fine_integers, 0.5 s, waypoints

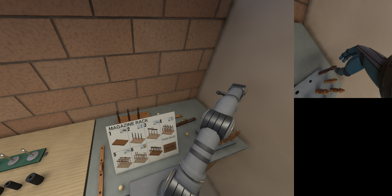R 350 -548 254, 1 -4 -100, 27 -96 5, 27, tips 12 20 104, 20 59 105, 5 60 105. Base. Camera 22 133 720, 76 -22 -61, -28 -96 0
35020,-54752,25378,30676,4217,54,2725,1235,1964,10435,2023,5918,10531,544,5978,10484,0,0,0

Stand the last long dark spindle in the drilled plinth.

34028,-57105,22007,30607,4203,78,2706,1249,1946,10437,2021,5924,10529,537,5902,10478,0,0,-1
